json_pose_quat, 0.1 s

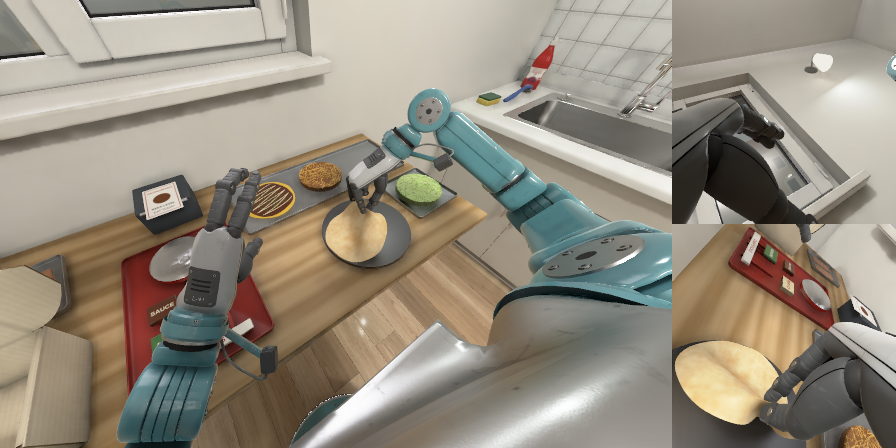R 427 -303 85, -1 0 -100, 35 94 0, 0, tips 16 34 124, 20 48 125, 6 45 63. L 413 -72 209, 75 -64 -20, -8 22 -97, 96, tips 15 12 123, 21 -106 124, 4 -106 125. Base. Head -34 49. Camera 159 -44 444, 55 -37 -75, -56 -83 0
{"right": {"position": [0.427, -0.303, 0.085], "rotation": [0.004, -0.176, -0.984, -0.001], "gripper": 0.000, "thumb": [0.016, 0.034, 0.124], "index": [0.020, 0.048, 0.125], "middle": [0.006, 0.045, 0.063]}, "left": {"position": [0.413, -0.072, 0.209], "rotation": [0.298, -0.283, 0.721, -0.558], "gripper": 0.096, "thumb": [0.015, 0.012, 0.123], "index": [0.021, -0.106, 0.124], "middle": [0.004, -0.106, 0.125]}, "base": [0.000, 0.000, 0.000], "head": [-0.599, 0.849]}

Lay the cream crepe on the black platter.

{"right": {"position": [0.421, -0.320, 0.069], "rotation": [0.004, -0.176, -0.984, 0.000], "thumb": [0.016, 0.044, 0.121], "index": [0.019, 0.038, 0.120]}}
